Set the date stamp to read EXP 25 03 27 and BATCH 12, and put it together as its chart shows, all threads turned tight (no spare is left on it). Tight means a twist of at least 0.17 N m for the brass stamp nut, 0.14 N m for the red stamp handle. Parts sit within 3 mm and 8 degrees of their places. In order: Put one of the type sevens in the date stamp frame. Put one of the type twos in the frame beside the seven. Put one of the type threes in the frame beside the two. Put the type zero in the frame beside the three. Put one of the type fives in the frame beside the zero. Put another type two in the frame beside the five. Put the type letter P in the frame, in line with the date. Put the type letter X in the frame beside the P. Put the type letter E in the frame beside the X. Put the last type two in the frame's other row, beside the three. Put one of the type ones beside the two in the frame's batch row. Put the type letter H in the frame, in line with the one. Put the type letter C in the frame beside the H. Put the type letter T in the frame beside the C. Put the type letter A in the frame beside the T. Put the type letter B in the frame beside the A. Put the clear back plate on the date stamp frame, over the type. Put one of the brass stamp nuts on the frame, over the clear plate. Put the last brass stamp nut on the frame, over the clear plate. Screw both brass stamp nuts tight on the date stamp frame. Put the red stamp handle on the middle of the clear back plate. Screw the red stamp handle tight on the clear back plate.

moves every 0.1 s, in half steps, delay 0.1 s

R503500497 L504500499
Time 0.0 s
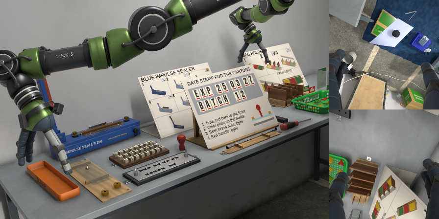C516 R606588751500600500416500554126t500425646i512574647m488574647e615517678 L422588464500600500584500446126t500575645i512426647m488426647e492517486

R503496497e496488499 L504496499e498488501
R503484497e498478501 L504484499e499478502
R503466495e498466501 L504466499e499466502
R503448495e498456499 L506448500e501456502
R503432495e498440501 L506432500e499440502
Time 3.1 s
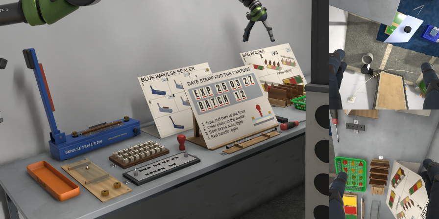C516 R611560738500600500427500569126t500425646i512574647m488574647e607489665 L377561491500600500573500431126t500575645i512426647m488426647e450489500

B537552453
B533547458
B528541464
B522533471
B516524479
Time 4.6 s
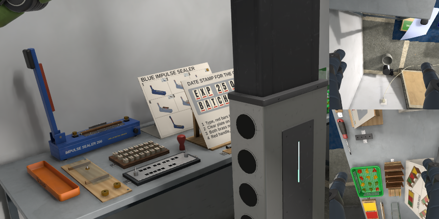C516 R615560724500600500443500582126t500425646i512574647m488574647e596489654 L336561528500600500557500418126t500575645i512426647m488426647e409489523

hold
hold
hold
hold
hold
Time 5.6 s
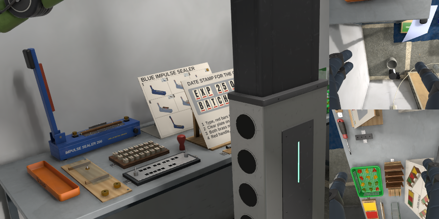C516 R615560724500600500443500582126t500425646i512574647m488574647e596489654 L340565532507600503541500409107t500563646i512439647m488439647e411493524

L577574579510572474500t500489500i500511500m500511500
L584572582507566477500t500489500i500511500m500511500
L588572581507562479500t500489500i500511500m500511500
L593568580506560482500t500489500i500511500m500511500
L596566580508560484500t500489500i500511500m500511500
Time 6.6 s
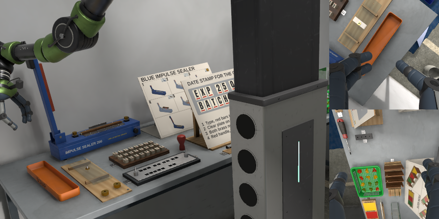C516 R615560724500600500443500582126t500425646i512574647m488574647e596489654 L373591563531595496458510410037t500527646i512473647m488473647e435520537

L607556572513570495500t500489496i500510497m500510497
L607554572515574496500t500497499i500503499m500503499
L609554572516576498500t500491498i500507499m500507499
L611552571518578496500t500502502i500500502m500500502
L613552569519580498500t500498500i500502500m500502500
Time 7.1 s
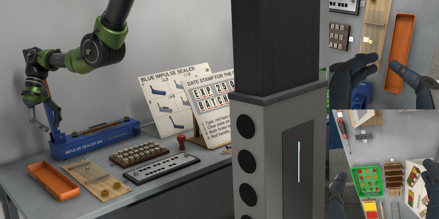C516 R615560724500600500443500582126t500425646i512574647m488574647e596489654 L393601577531594490422519440016t500516644i512483645m488483645e453533537

L611550568517582499500t500504502i500498501m500498501
L613548567518584501500
L615548565518584501500
L616546564518584501500t500501500
L618546563520582502500
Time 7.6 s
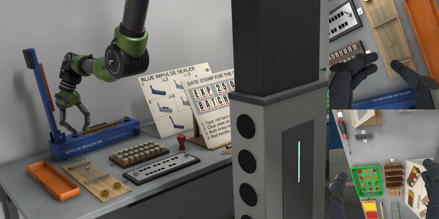C516 R616560724500600500443500582126t500425646i512574647m488574647e596489654 L415610591524596485403523491022t500520646i512481647m488481647e470542533

L618544563519582505500
L619544562521582507500
L618542560521582507500
L616540557522578508500
L609536552522574508500
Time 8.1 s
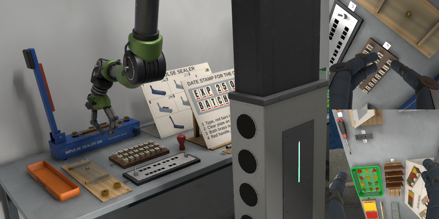C516 R616560724500600500443500582126t500425646i512574647m488574647e596489654 L437618603512598486413518546022t500520646i512481647m488481647e482547527

L599532545523564510500
L587528536523556510500
L569522530520546510500
L554518521516536508500
L534512511512522506500
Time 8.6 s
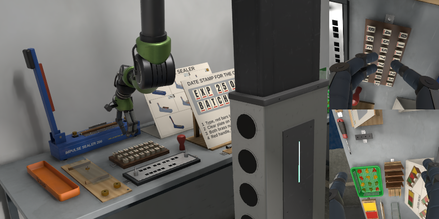C516 R616560724500600500443500582126t500425646i512574647m488574647e596489654 L454623612502600496437504578022t500520646i512481647m488481647e489549520

hold
hold
L502502499502502499500
hold
hold
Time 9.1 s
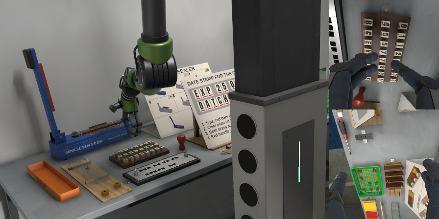C516 R615560724500600500443500582126t500425646i512574647m488574647e596489654 L457624613500600500443500582022t500520646i512481647m488481647e491549518

hold
L514522505
L525546513
L538568519
L540578522
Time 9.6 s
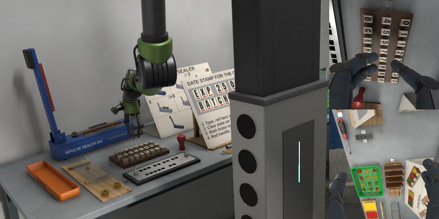C516 R615560724500600500443500582126t500425646i512574647m488574647e596489654 L459628614500600500443500582022t500520646i512481647m488481647e490549519

L532578518
L521572511
L511558504
L504544499
hold
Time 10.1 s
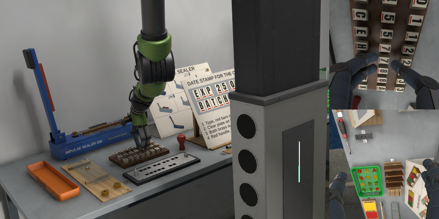C516 R615561724500600500443500582126t500425646i512574647m488574647e596489654 L464641618500600500443500582022t500520646i512481647m488481647e490547527

L500514497
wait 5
L499502496
hold
L499504496
L498502497
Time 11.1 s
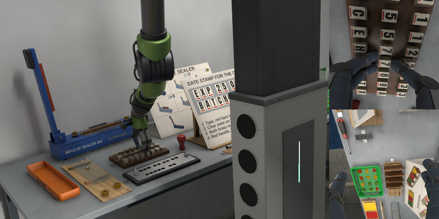C516 R615560724500600500443500582126t500425646i512574647m488574647e596489654 L464644617500600500443500582022t500520646i512481647m488481647e490547528

hold
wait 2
Lt500496500i500504500m500504500
Lt500495500i500505500m500505500
L499502498t500495500i500505500m500505500
Lt500499500i500505500m500502500
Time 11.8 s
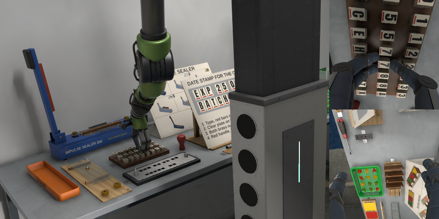C516 R615560724500600500443500582126t500425646i512574647m488574647e596489654 L464644617500600500443500582016t500517646i512484647m488484647e490547528

Lt500497499i500502499m500502499
Lt500496498m500503499
L499500498
L500490497i500502499
L500478497
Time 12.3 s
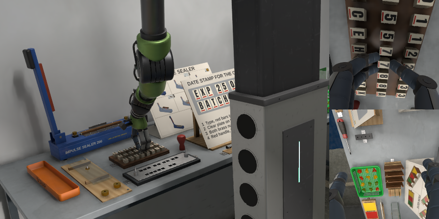C516 R615560724500600500443500582126t500425646i512574647m488574647e596489654 L464644617500600500443500582015t500516645i512484647m488484647e489547529

L500464497
L503456498
L515458490
L534468479
L560478463
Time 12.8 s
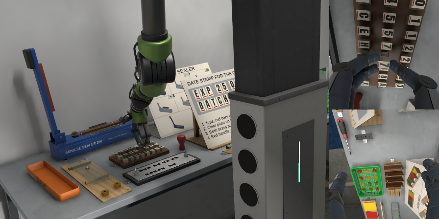C516 R615560724500600500443500582126t500425646i512574647m488574647e596489654 L465637617500600500443500582015t500516645i512484647m488484647e490548525

L583488448
L605494436
L615498430
L620502429
L612508433
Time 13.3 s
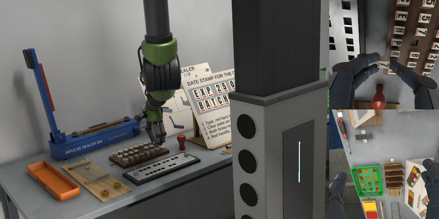C516 R616560724500600500443500582126t500425646i512574647m488574647e596489654 L482635607500600500443500582015t500516645i512484647m488484647e494550512

L595516443
L574522455
L547520469
L525514483
hold
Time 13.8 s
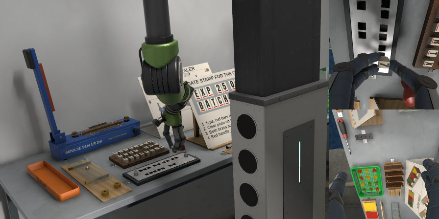C516 R615560724500600500443500582126t500425646i512574647m488574647e596489654 L498637598500600500443500582015t500516645i512484647m488484647e495551504

hold
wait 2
L500510497500498500500
L500520497
L500528497
L500528497
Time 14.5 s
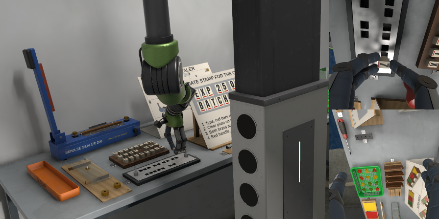C516 R615560724500600500443500582126t500425646i512574647m488574647e596489654 L499639598500600500442500582015t500516645i512484647m488484647e495551504

L499524498
L500522497
hold
hold
hold
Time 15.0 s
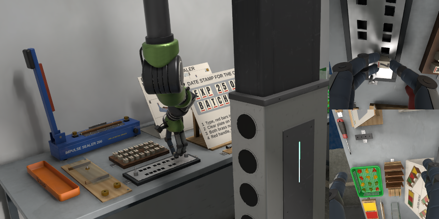C516 R615560724500600500443500582126t500425646i512574647m488574647e596489654 L499643598500600500442500582015t500516645i512484647m488484647e496551506

hold
L499504498t500498500
Lt500499500i500501500m500501500
Lt500501500i500499500m500499500
Lt500502500i500497500m500498500
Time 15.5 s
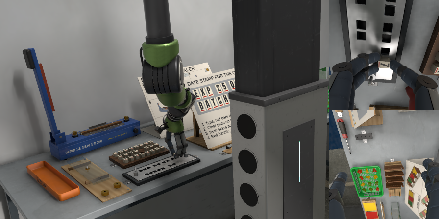C516 R615560724500600500443500582126t500425646i512574647m488574647e596489654 L499644598500600500442500582016t500517646i512484647m488484647e496551506

L500500497t500502500i500497500m500497500
L500496497
L500484497m500498500
L497474500
L480466516t500501500
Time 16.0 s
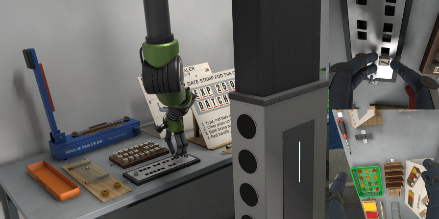C516 R615560724500600500443500582126t500425646i512574647m488574647e596489654 L499643598500600500442500582021t500519646i512481647m488481647e496551506

L457468533
L433476557
L414486572
L404494582
L400496586
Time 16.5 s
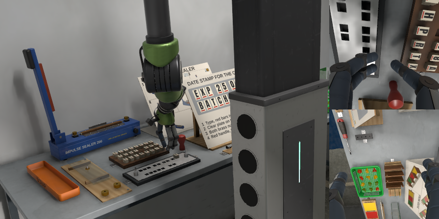C516 R616560724500600500443500582126t500425646i512574647m488574647e596489654 L489638606500600500442501582022t500520646i512481647m488481647e495550510

L398498587
L398500584
L406502578
L417506570
L435512553
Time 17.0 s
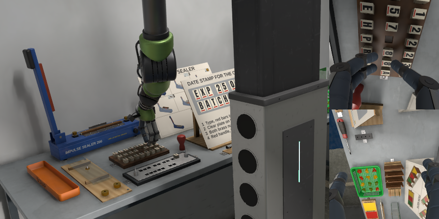C516 R615560724500600500443500582126t500425646i512574647m488574647e596489654 L471638623501600499442501582022t500520646i512481647m488481647e492547528

L451516538
L470524521
L485528510
L494528502
L499524498
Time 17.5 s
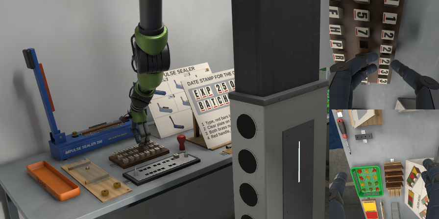C516 R615560724500600500443500582126t500425646i512574647m488574647e596489654 L463641629500600500442501582022t500520646i512481647m488481647e487542541

L500516497
L500510497
hold
hold
hold
Lt500495500i500505500m500505500
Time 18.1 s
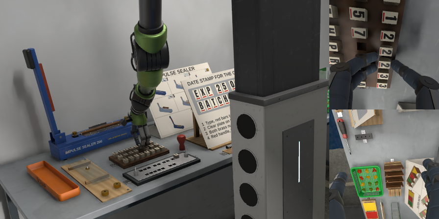C516 R615560724500600500443500582126t500425646i512574647m488574647e596489654 L463644629500600500442500582022t500520646i512481647m488481647e487541544

Lt500494500m500506500
L500502500t500494500i500506500m500506500
Lt500499499i500501499m500502499
Lt500496498i500503499m500504498
hold
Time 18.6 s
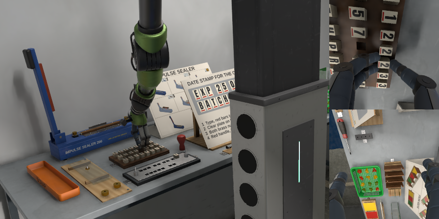C516 R616560724500600500443500582126t500425646i512574647m488574647e596489654 L463644630500600500442500582015t500517646i512485647m488484647e487540544

L499498498
L499490498
L500478497
L500464497
L502454493
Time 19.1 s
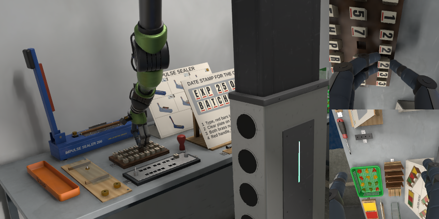C516 R615560724500600500443500582126t500425646i512574647m488574647e596489654 L463642630500600500442500582015t500517646i512485647m488484647e487541543

L510458484
L523466472
L543480451
L561488432
L576494415
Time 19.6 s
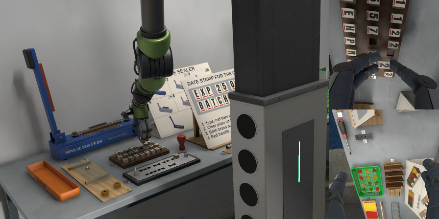C516 R615561724500600500443500582126t500425646i512574647m488574647e596489654 L467635626500600500442500582015t500517646i512485647m488484647e489545534

L586498405
L591500399
L592502397500502500500
L588506401
L583510408
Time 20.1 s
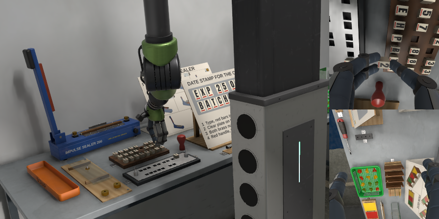C516 R616560724500600500443500582126t500425646i512574647m488574647e596489654 L483635608500600500443500582015t500517646i512485647m488484647e495550514

L569518423
L553522441
L533520461
hold
hold
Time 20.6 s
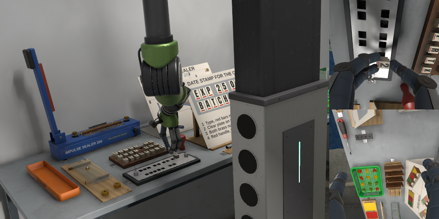C516 R615560724500600500443500582126t500425646i512574647m488574647e596489654 L494637596499600500443500582015t500517646i512485647m488484647e495551501

hold
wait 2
L500512497500504500500
L502522496500506500500
L500528497
L500528497502504499500
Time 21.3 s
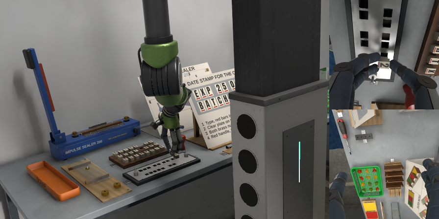C516 R615560724500600500443500582126t500425646i512574647m488574647e596489654 L495639595500600500444500583015t500517646i512485647m488484647e495551501

L499524498
L500522497
hold
L500510497
hold
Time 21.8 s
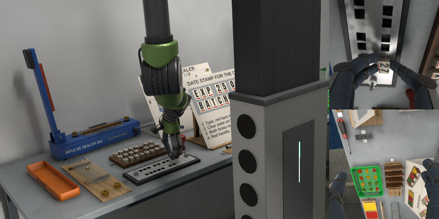C516 R615560724500600500443500582126t500425646i512574647m488574647e596489654 L495643595500600500445500584015t500517646i512485647m488484647e495551503

hold
hold
Lt500497499m500502499
L500504497t500499500i500501500m500501500
Lt500501500i500499500m500499500
Lt500502500i500498500m500498500
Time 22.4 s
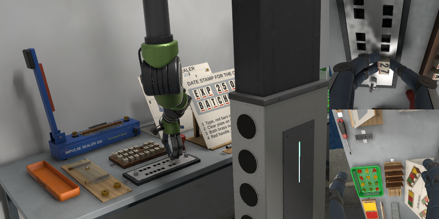C516 R615560724500600500443500582126t500425646i512574647m488574647e596489654 L495644595500600500445500584015t500517646i512485647m488484647e495551503

L499500498t500503500i500496500m500497500
L499496498i500497500m500497500
L499484498i500497500
L497472500i500499500
L485466520
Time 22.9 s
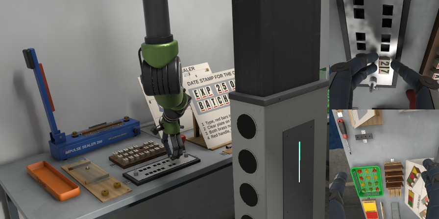C516 R616560724500600500443500582126t500425646i512574647m488574647e596489654 L495643595500600500445500584022t500520646i512481647m488481647e495551503

L466466541m500500499
L449474568500498500500
L435484586
L427494598
L423498603500496500500
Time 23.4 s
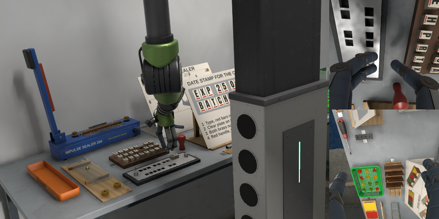C516 R616560724500600500443500582126t500425646i512574647m488574647e596489654 L489638603500600500445500584022t500520646i512481647m488481646e495550508

L422498604
L423500603
L427502595501498502500
L436506583501498502500
L451510564
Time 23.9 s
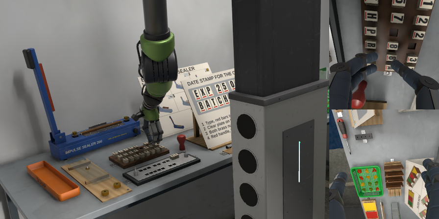C516 R615560724500600500443500582126t500425646i512574647m488574647e596489654 L475638623501600500444501583022t500520646i512481647m488480646e492546530

L464516546
L477522526
L489528511
L495528504
L500524500
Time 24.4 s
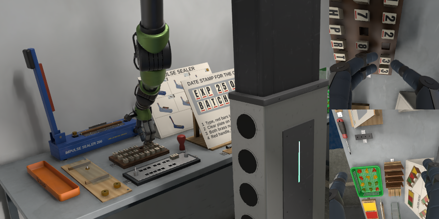C516 R615561724500600500443500582126t500425646i512574647m488574647e596489654 L468641633500600500443500582022t500520646i512481647m488480646e489540545

L500516497
L500510497
hold
hold
hold
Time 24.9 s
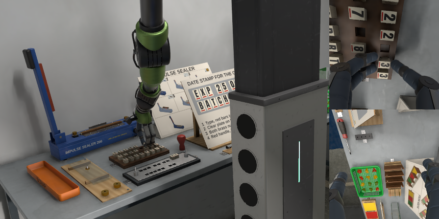C516 R615561724500600500443500582126t500425646i512574647m488574647e596489654 L468644633500600500443500582022t500520646i512481647m488480646e488539548

hold
Lt500494500i500506500m500504501
hold
L499500498t500494499i500506499m500505500
Lt500498499i500502499m500502499
Lt500496498i500504498m500503498
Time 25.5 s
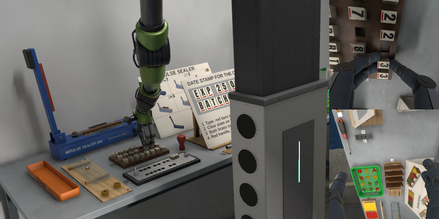C516 R615560724500600500443500582126t500425646i512574647m488574647e596489654 L468644633500600500443500582015t500516646i512485647m488483647e488539548

hold
L500496497i500503499m500503499
L500486497
L500472497
L502458499
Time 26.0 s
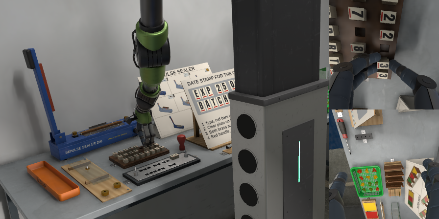C516 R615560724500600500443500582126t500425646i512574647m488574647e596489654 L468643633500600500443500582014t500516645i512486646m488483647e488539548

L504454492
L512460476
L521472456
L535482432
L547492410
